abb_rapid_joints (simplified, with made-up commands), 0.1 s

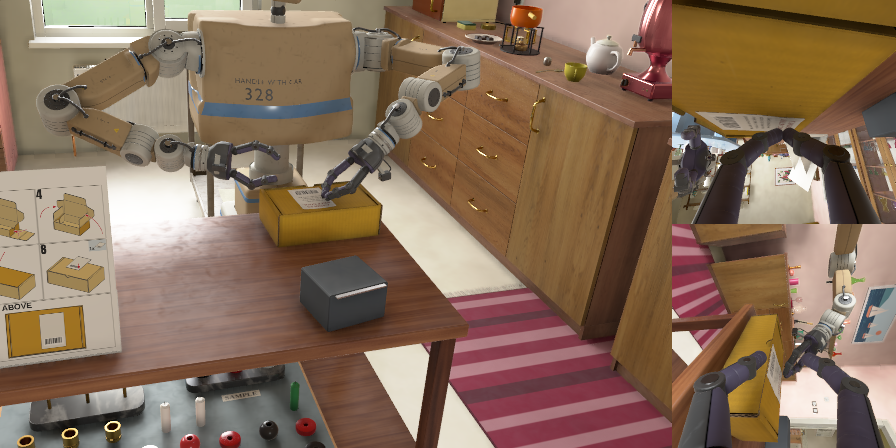R joints 45 66 -78 130 3 8 61, 340 -86 907, 32 94 -8, 15 4 99, 41, tips 0 -28 146, 0 29 147. L joints 99 27 -101 91 -32 15 -7, 484 4 897, 15 -75 -64, 98 19 0, 0, tips 0 6 145, 0 -8 146. Torso joints 390. Base. Camera 1762 -459 1497, -84 32 -44, 32 94 6
T_ROB_R: MoveAbsJ [44.9,65.8,-77.9,130.1,2.7,8.4,60.6], v10, fine, tool0;
T_ROB_R: g_MoveTo 40.6;
T_ROB_R: Set_thumb [0.0,-28.4,146.0];
T_ROB_R: Set_index [0.0,28.7,146.7];
T_ROB_L: MoveAbsJ [98.7,27.3,-100.8,90.7,-31.7,15.0,-6.7], v10, fine, tool0;
T_ROB_L: g_MoveTo 0.0;
T_ROB_L: Set_thumb [0.0,5.9,144.9];
T_ROB_L: Set_index [0.0,-7.8,146.2];
Set_torso [389.6];
Set_base [0.0,0.0,0.0];

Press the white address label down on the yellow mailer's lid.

T_ROB_R: MoveAbsJ [46.4,73.2,-75.5,132.5,2.2,13.2,65.1], v300, fine, tool0;
T_ROB_R: g_MoveTo 40.2;
T_ROB_R: Set_thumb [0.0,-28.5,146.0];
T_ROB_R: Set_index [0.0,28.4,146.7];
T_ROB_L: MoveAbsJ [97.3,27.4,-101.4,89.5,-30.9,14.9,-8.3], v80, fine, tool0;
T_ROB_L: Set_thumb [0.0,3.9,143.9];
T_ROB_L: Set_index [0.0,-5.0,145.0];
